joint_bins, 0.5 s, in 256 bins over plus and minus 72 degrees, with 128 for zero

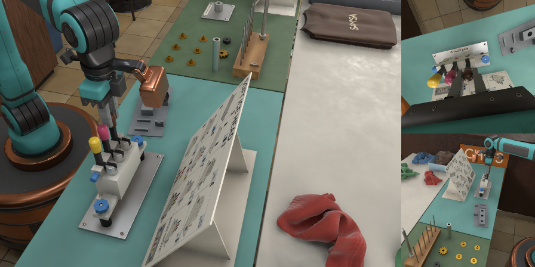R joints 23 3 92 0 85 -28, 642 -244 1008, 0 -1 -100, -10 99 -1, 22. Camera 1051 -753 1572, -25 67 -70, 93 36 0

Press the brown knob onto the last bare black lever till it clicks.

128 128 129 128 127 128 0
